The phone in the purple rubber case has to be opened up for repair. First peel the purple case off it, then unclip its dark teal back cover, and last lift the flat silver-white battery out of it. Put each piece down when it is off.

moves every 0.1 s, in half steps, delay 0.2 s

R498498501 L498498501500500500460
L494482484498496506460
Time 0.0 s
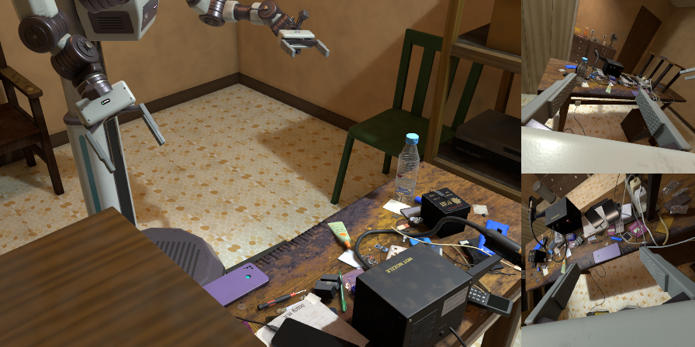C532 R436633481552573456421521442104e381519515 L536639646532507405406487467104e454629739

L488458458496490515460
L482436433494484523460
L480430425493482527460
L480428418492480529460
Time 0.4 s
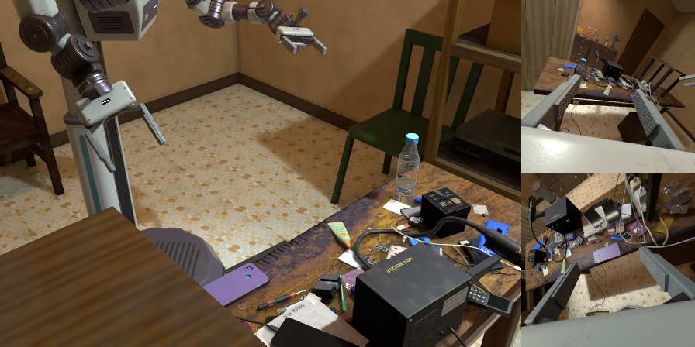C532 R436632481552573456421521442104e381519515 L535634641535508407409480464086e454630738

L480430416492480531467
L478436416492480531500
L476442415494480531500
L476448415494478531500
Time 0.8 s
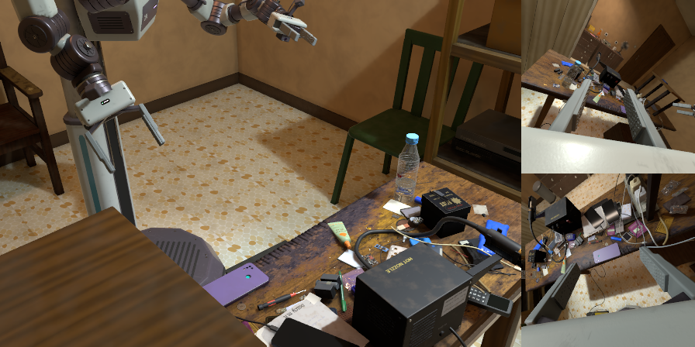C532 R436633481552573456421521442104e381519515 L531621625546512412421460454050e456634731

L477452413494478531500
L476462415492478531500
L478468416492480531500
L475476413493480533500
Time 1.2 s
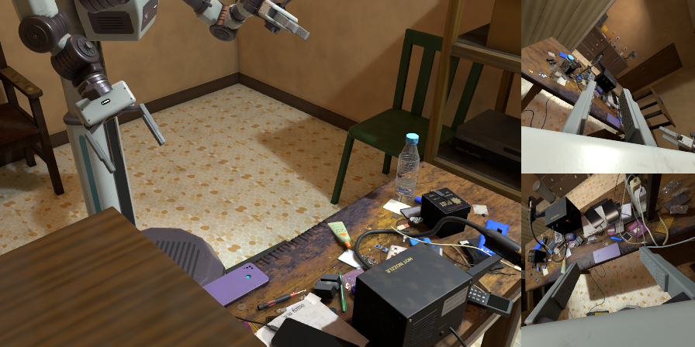C532 R436633481552573456421521442104e381519515 L527611607555519418439443446040e466634716

L476482415494478531500e539478382
L474490415494478531500e524482376
L474500415494478531500e509486376
L474508415493480533500
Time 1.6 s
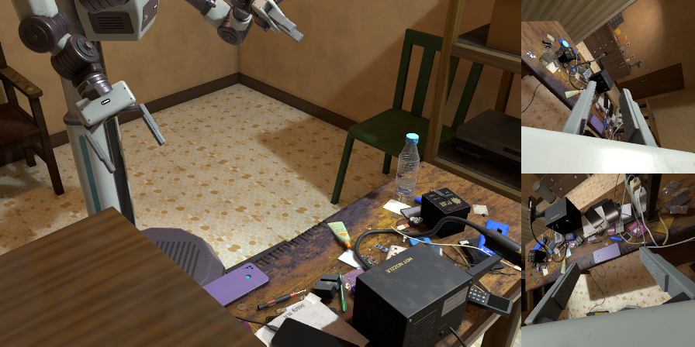C532 R436633481552573456421521442104e381519515 L523607590561527426461428442040e475631695

L472516416491480533500
L472524416492478531500
L472534416494478531500
L475540421495482526500
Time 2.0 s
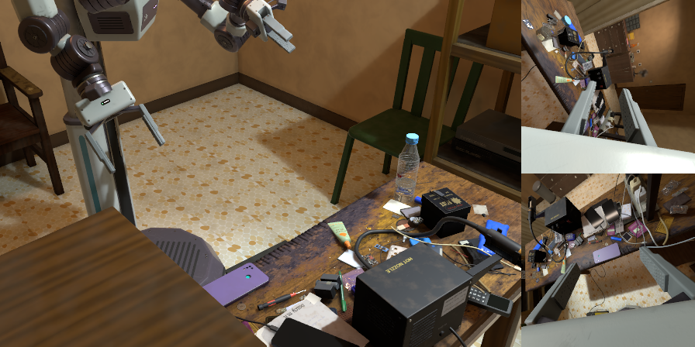C532 R436633481552573456421521442104e381519515 L518609572563538433487419442040e475629672

L475542428495490517500
L484532450496494507500
L492516482
L498502499
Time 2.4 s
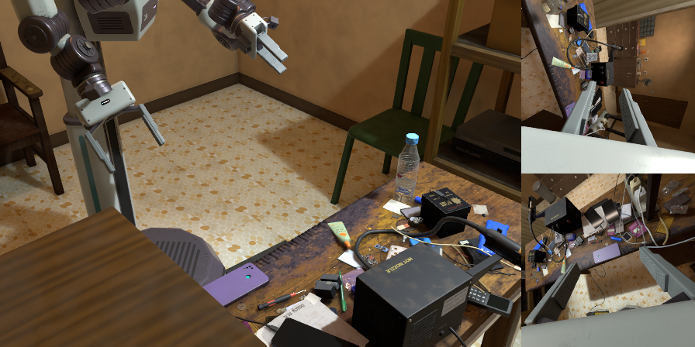C532 R436633481552573456421521442104e381519515 L514617556564546438506417444040e475623659

L498498506500502500500
hold
L498498501
hold
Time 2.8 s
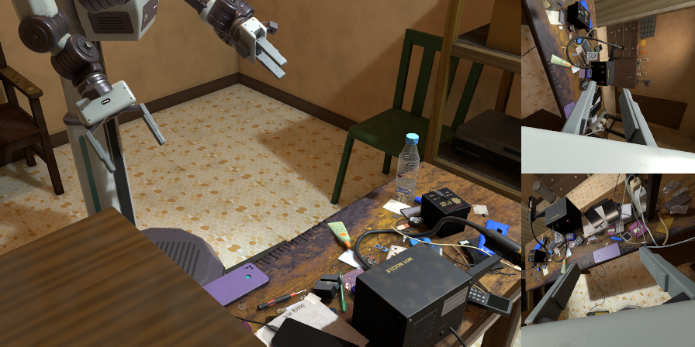C532 R436632481552573456421521442104e381519515 L513619555564546438506417445040e476621659

R499500502
R500502500498498501500
R503506495494494500500e490518489
R509510490491492502500e483526485
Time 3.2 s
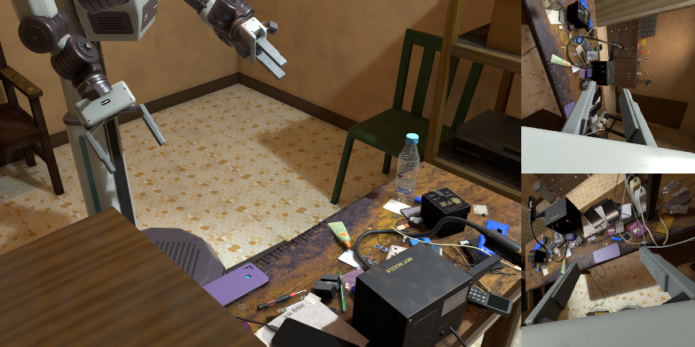C532 R436633481552573456421521442104e381519515 L513619554564546438506417445040e476622659

R514514485489488503500e480534482
R519516482486486505500e481540479
R526520480484484504500e479550476
R535522476482482506500e480558474
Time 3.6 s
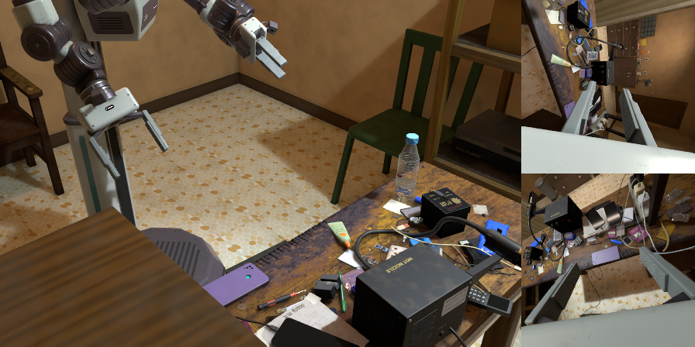C532 R439635478553572455425516436104e378523513 L513619555564546438506417445040e476622659

R544524474480480507500e483566471
R553522472477478509500e487572470
R563520471473476509500e494578467
R576516470471474509500e504584468
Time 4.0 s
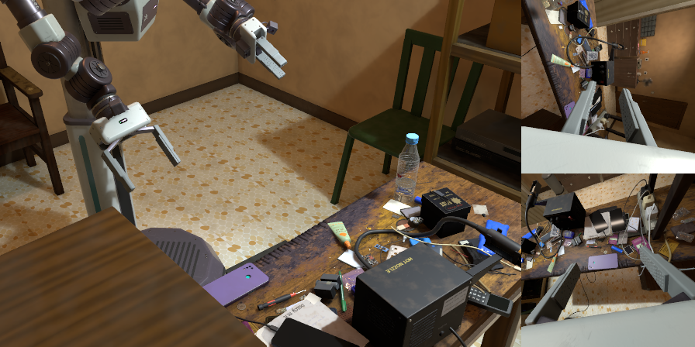C532 R446640473556568453433504426104e374534508 L513619555564546438506417445040e476622659

R590510472466472510500e512588468
R602502473466472510500e526588470
R617492479466470510500e534586472
R631484488473470509500e548584473
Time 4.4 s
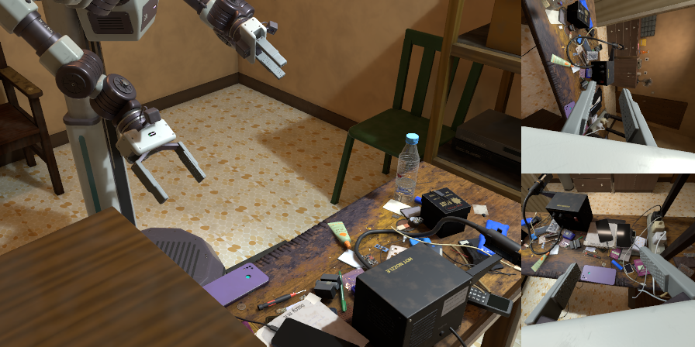C532 R462644467561562451449483416104e374550502 L513619555564546438506417445040e476622659

R639480505482468508500e566574476
R645478521490464506500e576564478
R632488534497462510500e580550486
R613500544504460517500e587536490
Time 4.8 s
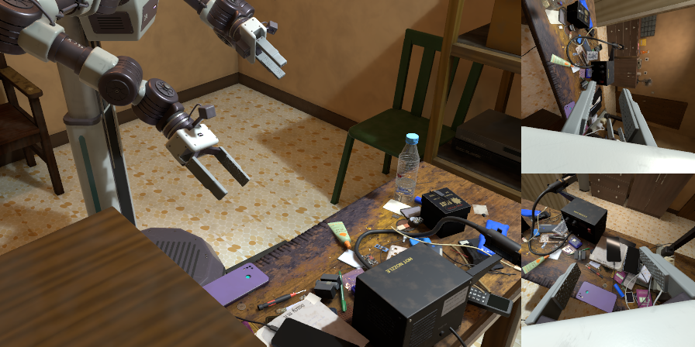C532 R489641465568558455469466411104e383565497 L513619555564546438506417445040e476622659

R584516553509460527500
R555526558512460534500
R526526558515462539500e588500504 Le501496496
R506514557516464543500e587486506
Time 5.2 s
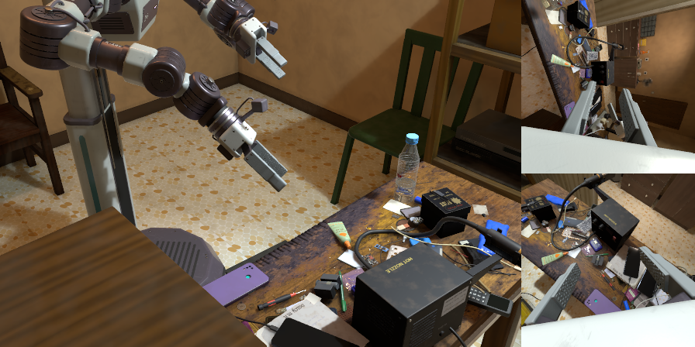C532 R510643473568569476499468405104e399573495 L513619555564546438506417445040e476622659

R492492554516466543500e588468510 Le502496499
R483470551518470542500e587456516
R473454542518478536500e570454516
R466438535517482531500e561448518
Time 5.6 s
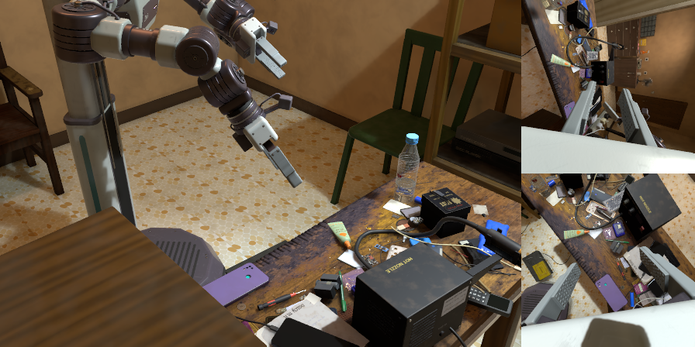C532 R512645484550587499530482406104e415571496 L513619554564546438506417445040e476622659

R457432524513486528500e551444519
R446438502508486525500e537446518
R431458478503484519500e520464511
R422482457496480514500e499476504
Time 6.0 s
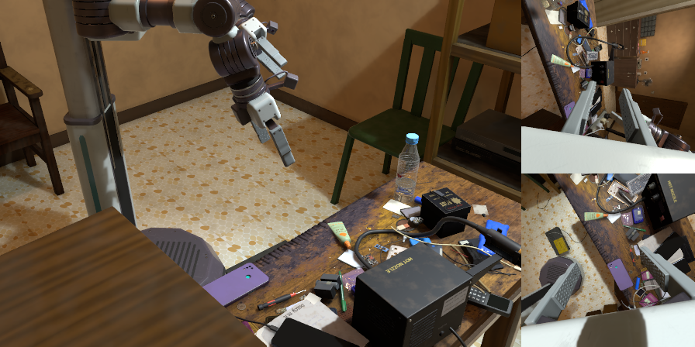C532 R505634489531594513542499409104e425562498 L513619555564546438506417445040e476621659

R422504449494480509500e490486499
R430514451492480506500
R440514460492484506500
R450512470494486507500
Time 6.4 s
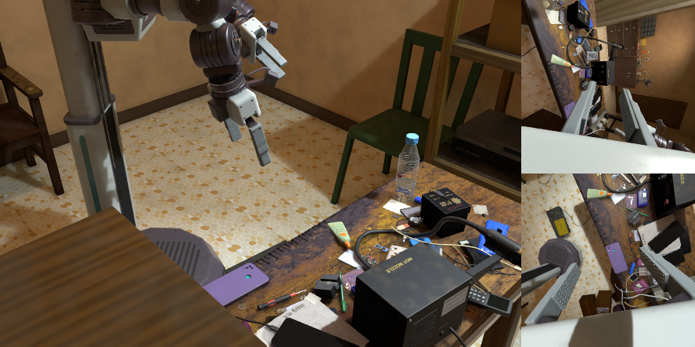C532 R491631481521597515554501416104e424556499 L513619555564546438506417445040e476622659

R462508480495490505500
R472506489497492503500
R483504494
R490500499
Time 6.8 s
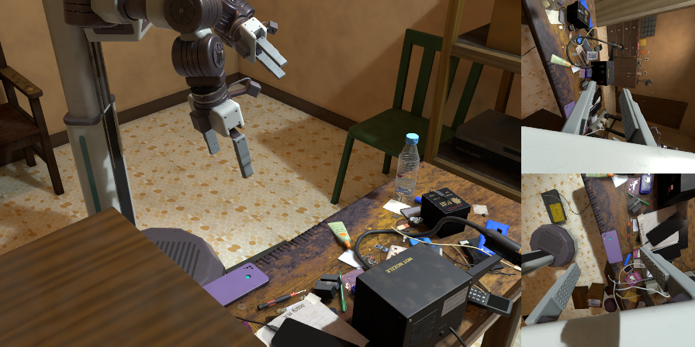C532 R483633474517598513561500421104e421557498 L513619555564546438506417445040e476622659

hold
hold
hold
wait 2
R494496507
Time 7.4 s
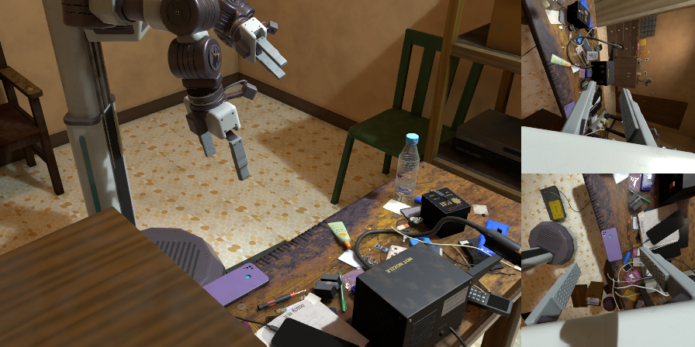C532 R481634474516598513562500422104e420557498 L513619555564546438506417445040e476622659

hold
hold
hold
hold
R497500505 L497500503
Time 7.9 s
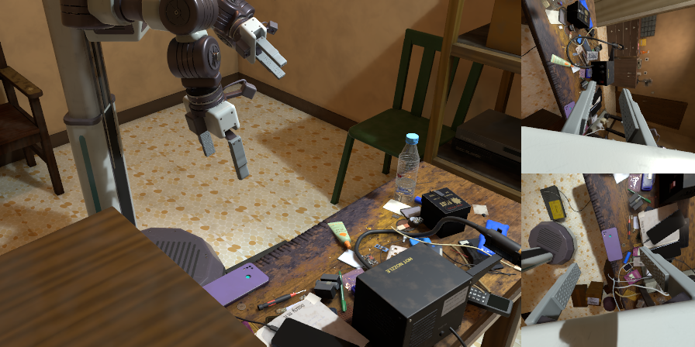C532 R481633474516598513562500422104e420557498 L513619555564546438506417445040e476622659

R497506505e508502502 L497508503e501504498
R497516503e508512502 L497516503e501514496
R497524503e510524503 L499526502e501526496
R497534503e510536503 L499532502e501534496
R497542503e508542502 L498542501e502538499
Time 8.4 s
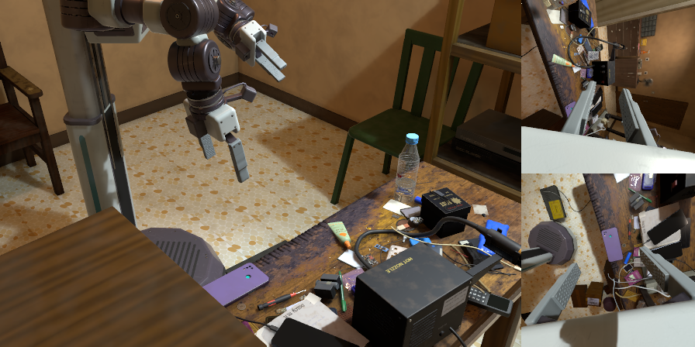C532 R481636474516598513562500422104e420558498 L513621555564546438506417444040e476623659

R497550503e508548502 L497550503e504542501
R497554503e506552502 L499556504e507542504
R497552503e508552502 L499554504e504544501
R497550503e508550502 L497550503e502544499
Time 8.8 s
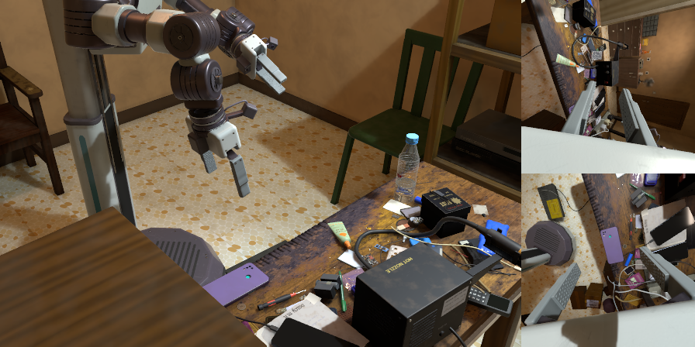C532 R481645474516598513562500422104e420567498 L513630555564546438506417445040e476631659

R497546503e508548502 L495546503e499546496
R497544503e508546502 L498544501e499544496
R497540503e508544502 L498542501e499544496
R497542503e508544502 L498542501e501542496
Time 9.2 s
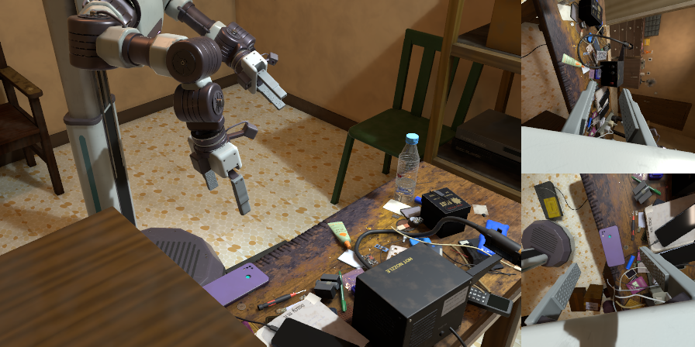C532 R481655474516598513562500422104e420577498 L513641555564546438506417445040e477641660

R497540503e508542502 L497540503e501542496
R497544503e508544502 L497544503e501542498
R497542503e508542502 L499542504e501540498
R497542503e508544502 L497544503e501540498
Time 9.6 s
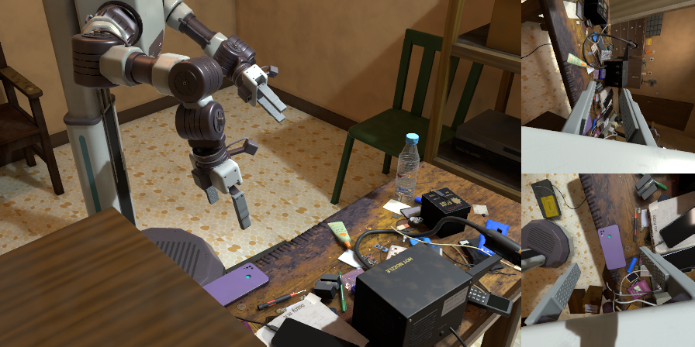C532 R481664474516598513562500422104e420586498 L513650555564546438506417445040e477650660

R497540503e508542502 L499540502e501540496
R497538503e508542502 L498540501e499542496
R497538503e508542502 L498538501e501540496
R497538503e508542502 L497538503e501540496
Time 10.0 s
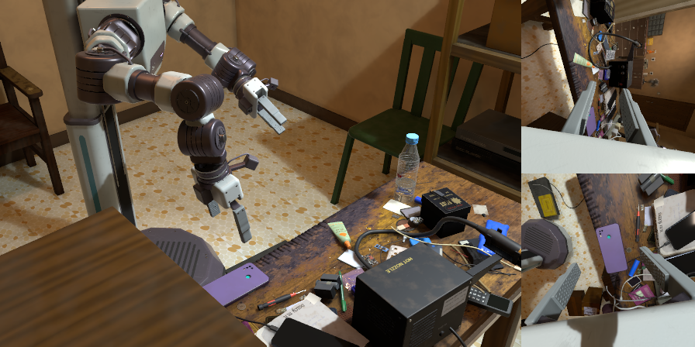C532 R481673474516598513562500422104e420594498 L513658555564546438506417445040e477658660

R497542503e508544502 L497542503e501542496
R497544503e508546502 L498546501e501544498
R499542504e508544502 L498544501e501544496
R497544503e508544502 L499544502e501542498
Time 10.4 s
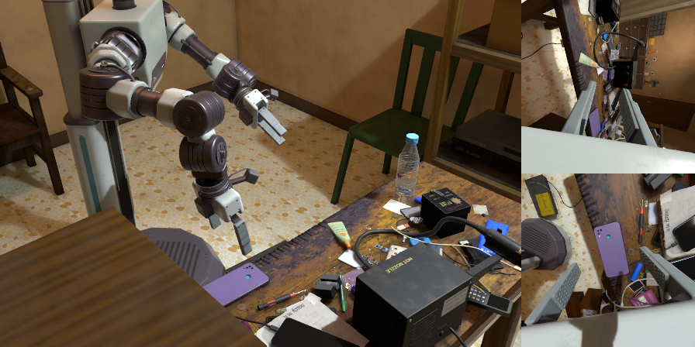C532 R481682474516598513562500422104e420603498 L513667555564546438506417445040e477667660

R497544503e508544502 L499542504e501542498
R497544503e508546502 L497544503e501542498
R498542501e508544502 L498542501e501542496
R498540501e508544502 L498542501e499544496
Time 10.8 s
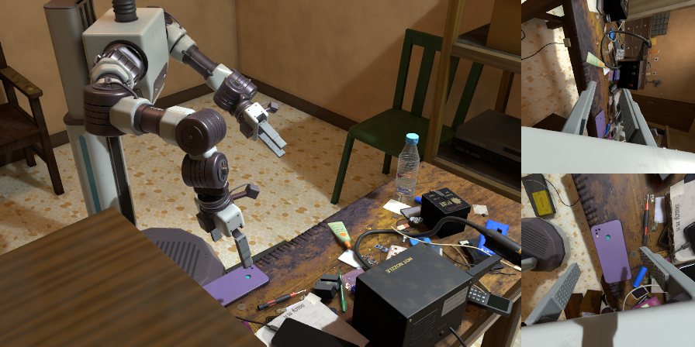C532 R481691474516598513562500422104e420612498 L513676555564546438506417445040e476676660

R497540503e506544502 L499542502e501544496
R497544503e506546502 L499544504e501546496
R497542503e508546502 L499542504e499546496
R498538501e508544502 L498538501e498546493
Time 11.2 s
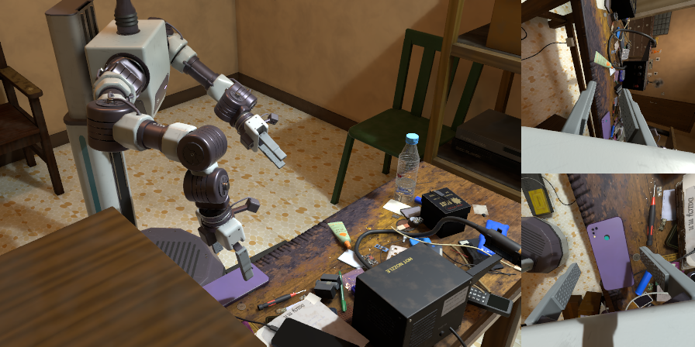C532 R481700474516598513562500422104e420621498 L513685555564546438506417445040e476685660

R499528504e508536502 L498528501e496540491
R497518503e508524502 L498518501e498526493
R497508503 L497508503e501512496
L498502501
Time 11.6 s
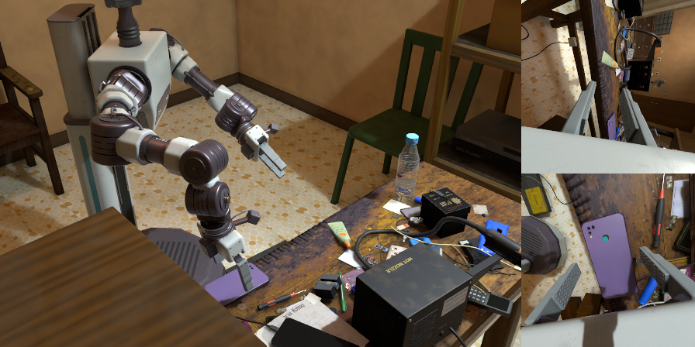C532 R481707474516598513562500422104e420630498 L513692555564546438506417445040e476694659

hold
hold
hold
R495518497501500496493
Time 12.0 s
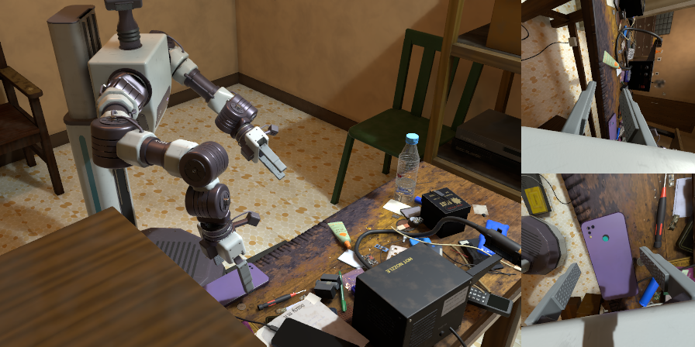C532 R481707474516598513562500422104e420631498 L513693555564546438506417445040e476696659

R492534490503500495500
R490542491
R497530497
R499516504501500498500
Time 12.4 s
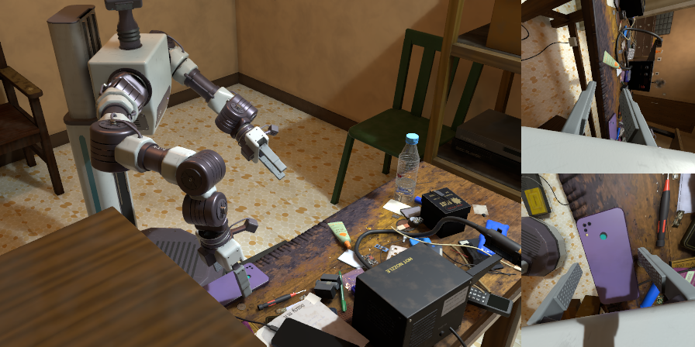C532 R480712473518597515562500422097e419633498 L513693555564546438506417445040e476696659

R497504503
hold
R498498501
hold
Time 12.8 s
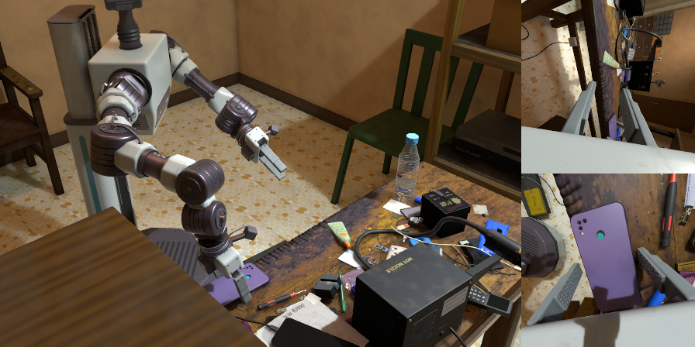C532 R480715473519597515562500422097e419635497 L513693555564546438506417445040e476696659

R499498502498500499468
hold
R497498503500500500500
hold
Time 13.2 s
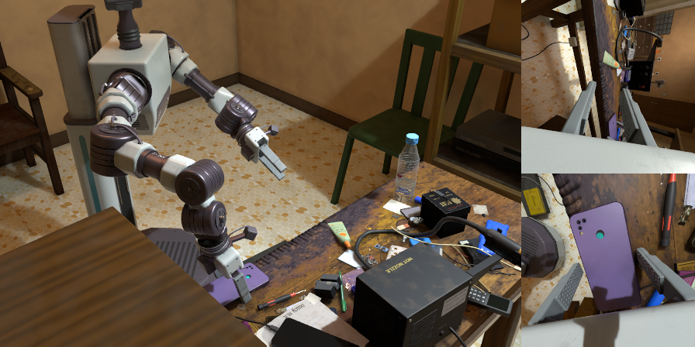C532 R480716472519597514562500422091e418635497 L513693555564546438506417445040e476696659

hold
hold
hold
hold
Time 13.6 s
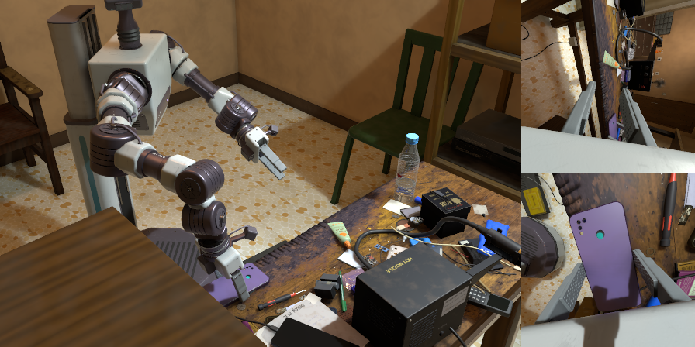C532 R480716472519597515562500422081e418635497 L513693555564546438506417445040e476696659

hold
hold
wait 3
R506482510500508500500
R516470519500518500500
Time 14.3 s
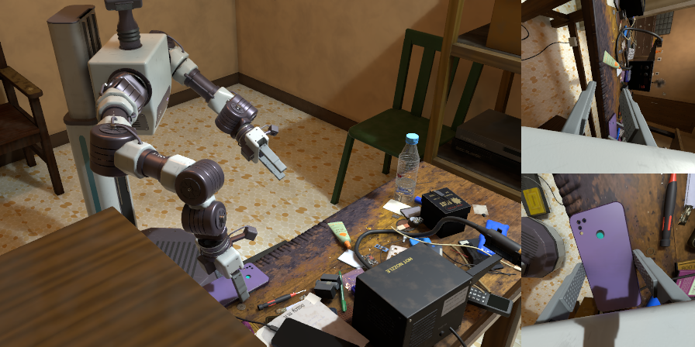C532 R480716472519597515562500422081e418635497 L513693555564546438506417445040e476696659

R521468522500530500500
R519476521500536500500
R519484521501538498500
R521486522501538498500
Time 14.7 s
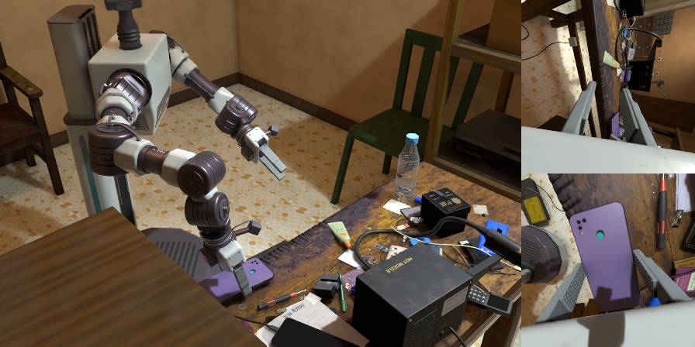C532 R483712475520597513553500415081e418635497 L513693555564546438506417445040e476696659

R523488524500540500500
R525488525500540500500
R528490528500538500500
R527492530500538500500
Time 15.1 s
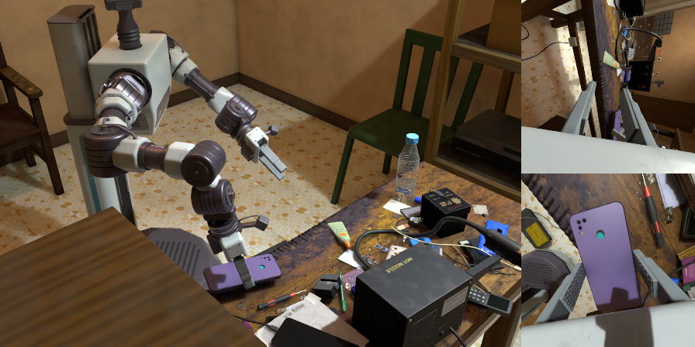C532 R487710478523597507529500404081e416635497 L513693554564546438506417445040e476696659

R529492532500540500500
R529492532501540498500e523480508
R531492533501538498500e529478509
R531492533500538500500e534482511
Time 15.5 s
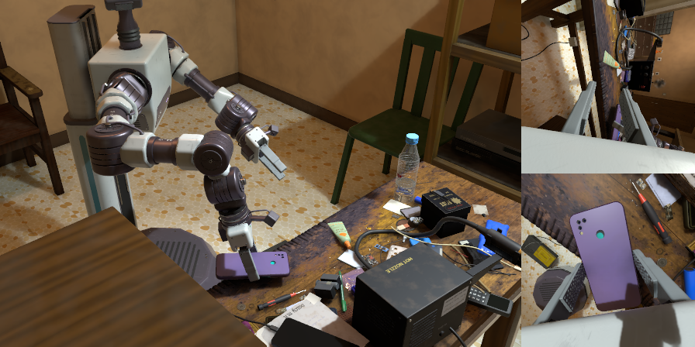C532 R493709484523597500502500400081e418634497 L513693555564546438506417445040e476696659

R533494533500538500500
R532496535500540500500
R530496535500540500500
R532496537500540500500
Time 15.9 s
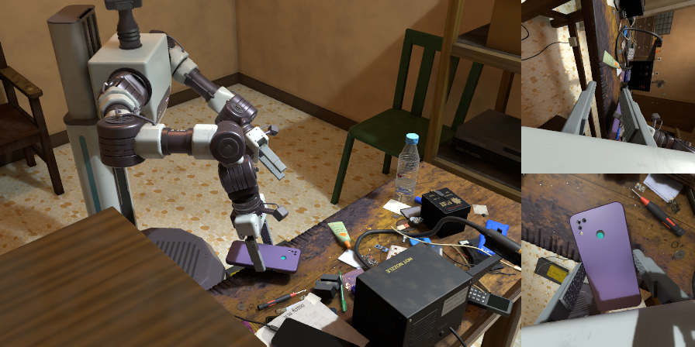C532 R500708490523597494476500403081e424631499 L513693555564546438506417445040e476696659

R532496535500538500500
R532496535500538500500
R530498535500538500500
R530498535500540500500
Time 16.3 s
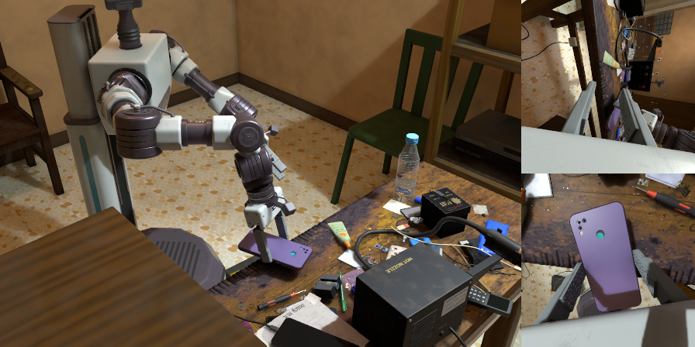C532 R507708496520597488450500413081e433628503 L513693555564546438506417445040e476696659

R528500534500540500500
R528498534498538499500
R527500532498538499500
R527500532501538498500e556492539
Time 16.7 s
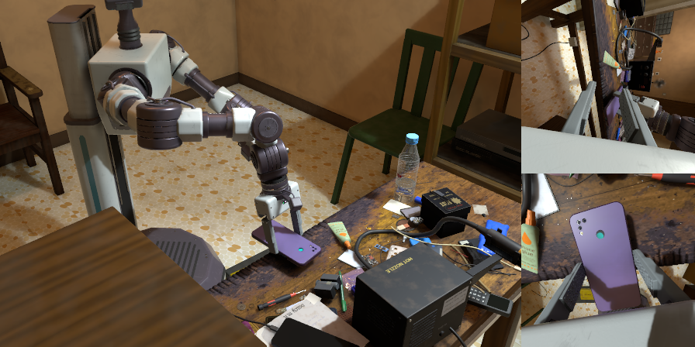C532 R513709503516597483429500430081e444626508 L513693555564546438506417445040e476696659

R525502531501540498500e554492541
R524500529500540500500e554486547 L500500500
R520502528500538500500 L513510491500502500500
R520502526500538500500 L529524483500504500500
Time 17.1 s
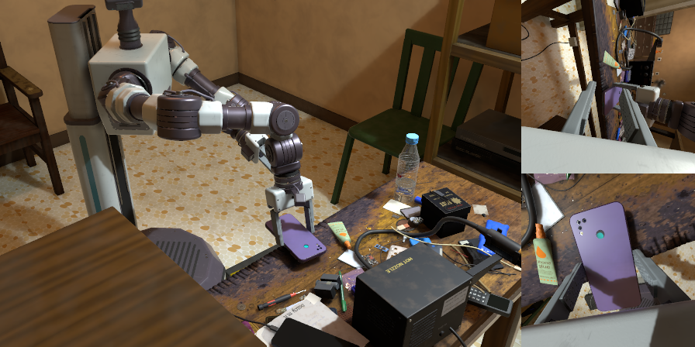C532 R519710509512597479413500451081e453625515 L513693555564546438506417445040e476696659

R517504523500540500500e547504543 L539532475500506500500
R515504520500540500500e548500547 L541532476
R511502519498540499500e542504544 L539532475498504499500
R510504519498538499500e539512541 L539532475498504499500
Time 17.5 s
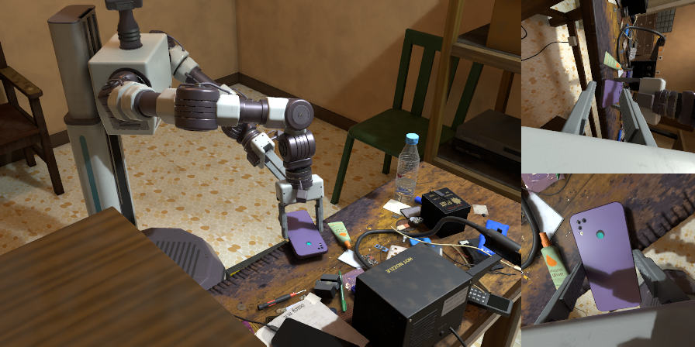C532 R523711513505597478403500476081e462624523 L518697551562546437505417444040e478693659

R506508516500534500500 L539530475500506500500
R505510512500530500500 L541530476500506500500
R502506509500520500500 L535528478500506500500
L528524480498504499500
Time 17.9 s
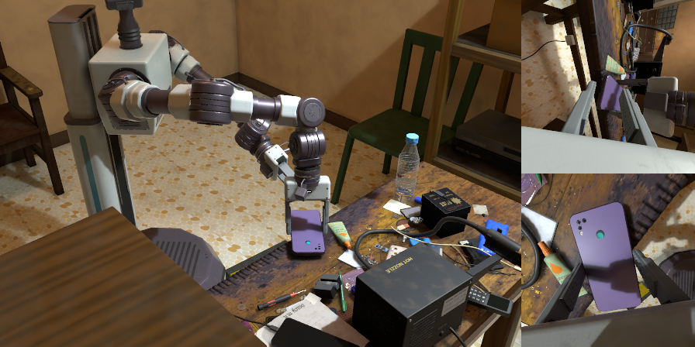C532 R525713517499597476400500502081e469625530 L527704546561546435504417444040e480689658

L515512489498504499500
hold
hold
L498498501500500500500
